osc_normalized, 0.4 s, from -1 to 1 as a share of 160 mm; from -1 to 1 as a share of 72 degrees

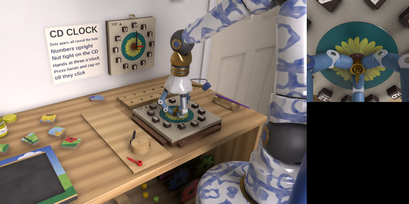R 429 19 31, 0 1 -100, -22 98 1, 16, tips 0 -17 131, 14 6 132, -13 8 132. Base. Camera -166 559 489, 71 -53 -46, -58 -81 3

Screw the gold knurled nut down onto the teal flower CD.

[0.009, -0.003, 0.002, -0.002, 0.005, -0.650, 0.99, 0.000, 0.000, 0.000, 0.000, 0.000, 0.000, 0.000, 0.000, 0.000, 0.000, 0.000, 0.000]
